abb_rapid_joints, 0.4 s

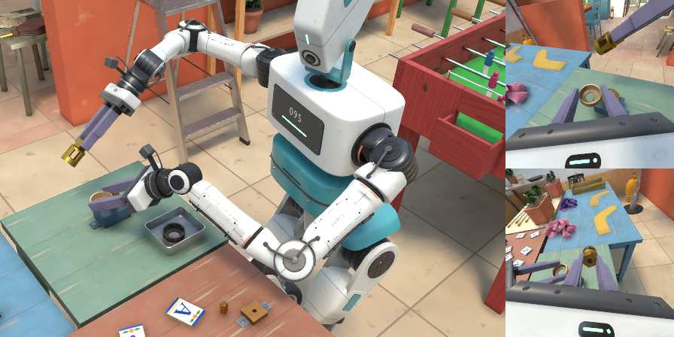R joints 80 74 -71 120 -119 53 -120, 580 -287 194, 80 20 -57, 4 -96 -29, 30. L joints 58 7 -60 89 -143 53 19, 590 -163 111, 55 -66 -50, -77 -64 0, 54. Torso joints 298. Base. Camera 888 910 1051, -45 -65 -61, -85 53 6
T_ROB_R: MoveAbsJ [80.5,74.3,-71.3,119.7,-119.4,53.2,-120.2], vmax, fine, tool0;
T_ROB_R: g_MoveTo 29.8;
T_ROB_L: MoveAbsJ [57.6,7.0,-59.7,88.8,-142.6,53.5,18.7], vmax, fine, tool0;
T_ROB_L: g_MoveTo 53.8;
Set_torso [297.6];
Set_base [0.0,0.0,0.0];

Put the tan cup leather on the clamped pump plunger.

T_ROB_R: MoveAbsJ [80.5,74.5,-71.3,119.9,-119.5,53.1,-120.1], vmax, fine, tool0;
T_ROB_R: g_MoveTo 0.0;
T_ROB_L: MoveAbsJ [57.3,2.8,-61.5,90.5,-146.4,56.1,22.3], vmax, fine, tool0;
T_ROB_L: g_MoveTo 50.9;
Set_base [-0.1,0.0,0.0];
